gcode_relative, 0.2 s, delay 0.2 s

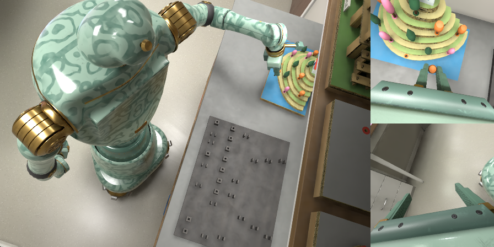R -215 -259 529, -81 25 -53, 53 71 -47, 110. L 363 574 934, 41 20 -89, 43 -90 0, 20. Base. Camera 425 -224 1945, -16 32 -93, 73 68 11

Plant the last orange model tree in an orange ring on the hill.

T2 G91 G1 X-3.4 Y25.9 Z1.0 A0.1 B-1.0 C2.5 S17.6
